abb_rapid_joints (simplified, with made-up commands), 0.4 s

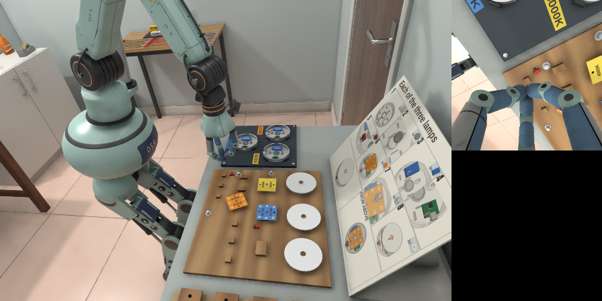R joints 20 22 119 6 31 31, 376 -146 83, 0 0 -100, 56 -83 0, 3, tips 0 -8 145, 8 4 145, -9 5 145. Torso joints 264. Base. Camera 596 -784 617, -25 75 -61, 97 20 -14
MoveAbsJ [20.4,22.4,119.2,6.2,30.7,30.6], v10, fine, tool0;
g_MoveTo 2.5;
Set_thumb [0.0,-8.3,145.0];
Set_index [8.5,3.7,145.4];
Set_middle [-9.1,4.8,145.2];
Set_torso [264.1];
Set_base [0.0,0.0,0.0];

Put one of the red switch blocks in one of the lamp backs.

MoveAbsJ [10.7,20.3,122.4,4.3,29.3,7.5], v200, fine, tool0;
g_MoveTo 0.0;
Set_thumb [0.0,0.2,140.3];
Set_index [-5.0,-3.2,136.8];
Set_middle [3.3,-1.6,137.6];
Set_base [0.1,-0.2,0.0];
